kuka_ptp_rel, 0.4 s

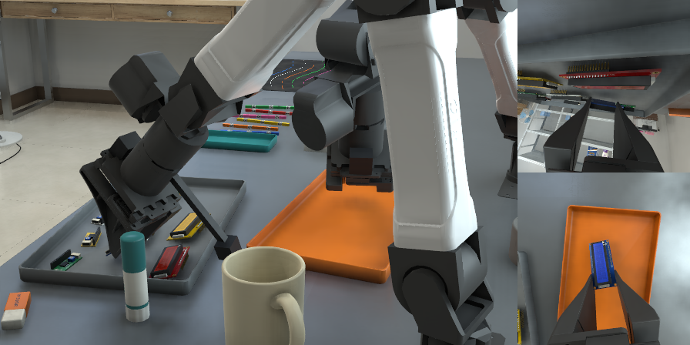R joints 65 36 78 82 105 -43, 267 -36 61, 12 -36 -93, -94 -34 1, 35. L joints 11 11 124 1 92 3, 476 226 25, 69 -10 -72, 13 99 -1, 41. Camera -25 872 401, 42 -85 -33, -90 -44 -1

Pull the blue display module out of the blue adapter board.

R: GRIP(24.9)
L: PTP_REL {A1 0.01, A2 1.00, A3 0.74, A4 -2.05, A5 0.07, A6 -0.02}
L: GRIP(30.8)
